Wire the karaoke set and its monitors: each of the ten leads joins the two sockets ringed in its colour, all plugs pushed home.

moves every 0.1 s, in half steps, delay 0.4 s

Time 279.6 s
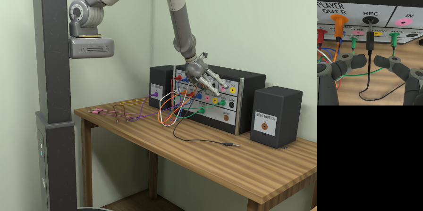C515 R557598680541584536566500425012t500481658i530624657m500517661r470625657e495458610

hold
hold
Rt500496500m500504500
Rt500493500m500507500
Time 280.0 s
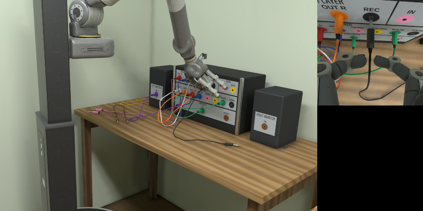C515 R556599679541584536566500425012t500481658i530624657m500517661r470625657e495459609

hold
R502500499
hold
hold
R498498501
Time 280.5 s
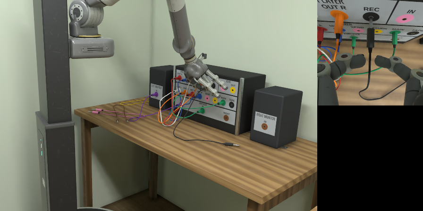C515 R556599679541584536566500425018t500478658i530624657m500520661r470625657e495459609

R497488499
R497480497501500497500
R500482500508500493500
R506488504512498487500
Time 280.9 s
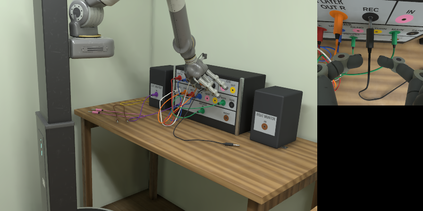C515 R556599679541584536566500425026t500475658i530624657m500524661r470625657e495459609

R512492508516498481500
R515494511520498480500
R516494513521498477500
R515494511521498477500
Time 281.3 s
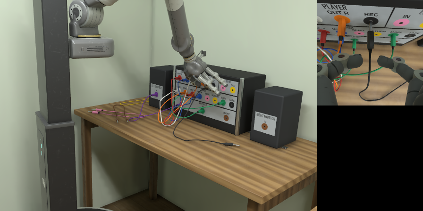C515 R556595679545580540566500425026t500475658i530624657m500524661r470625657e492462601

R512494510518500480500
R509494507514500486500
R504498505508500493500
hold
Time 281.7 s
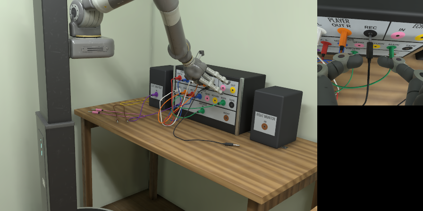C515 R560593682556565551567500426026t500475658i530624657m500524661r470625657e488483580

hold
hold
R503508501494500507500
R503516501489500511500
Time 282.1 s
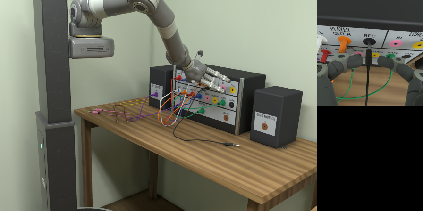C515 R561592683560558555567500426026t500475658i530624657m500524661r470625657e485493574

R503520503493500509500
R501520502496500506500
R499510498
hold
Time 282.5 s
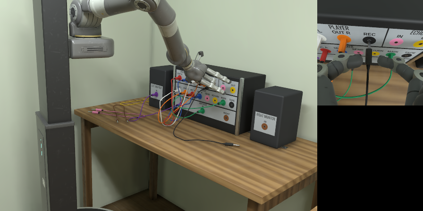C515 R561593683559561553567500426026t500475658i530624657m500524661r470625657e486491576

R500500500
hold
Rt500506500m500495500
Rt500507500m500494500
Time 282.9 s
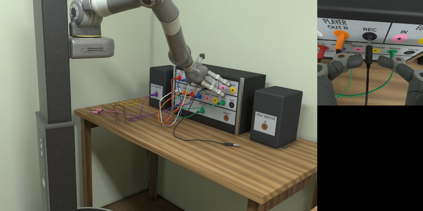C515 R562597683556565552567500426026t500475658i530624657m500524661r470625657e490488580

hold
Rm500494500
Rt500503500m500494500
Rm500494499
Rt500504499m500494499
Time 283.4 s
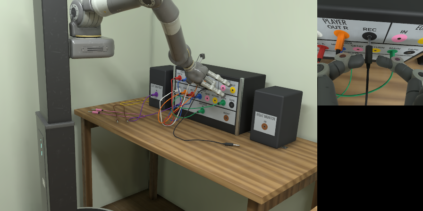C515 R562597683556565551567500426017t500479658i530624657m500519661r470625657e490487581

Rt500504499m500494499
Rt500500499m500499499
Rt500507495i500497503m500488492r500496503
Rt500514490i500493506m500477484r500493506
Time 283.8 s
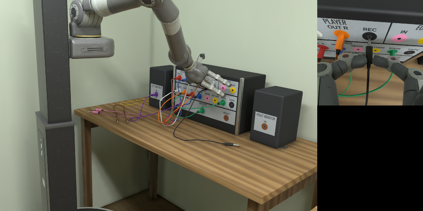C515 R562597683556565551567500426007t500482658i530624657m500513660r470625657e490487581

Rt500516490i500493506m500477484r500492506
Rt500510494i500492506m500487492r500492506
Rt500510496i500492506m500488494r500492506
Rt500508497i500492506m500490496r500493505
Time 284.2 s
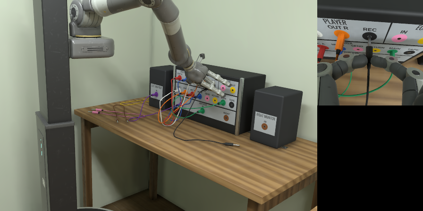C515 R562597684556565552567500426000t500485657i530623658m500506656r470622658e490487581

Rt500506498i500493505m500493498r500494504
Rt500504499i500497502m500496499r500497502
R500500500t500502500i500502499m500499501r500502499
Rt500501500i500502498m500500501r500502499
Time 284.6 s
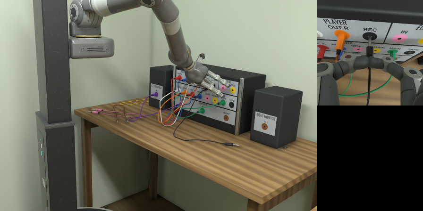C515 R561597683556565551567500426000t500487656i530613666m500505656r470613666e490487581

Rt500500499m500501501
Rt500497500i500505496m500506501r500504497
Rt500491500i500511492m500514501r500510492
Rt500489501i500512491m500517502r500512490
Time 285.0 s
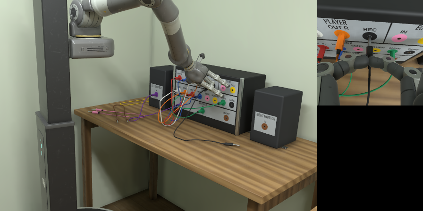C515 R561597683556565551567500426000t500486658i530611668m500506658r470611667e490487580

Rt500491500i500509493m500513501r500509493
Rt500495500
Ri500502498m500502500r500502498
hold
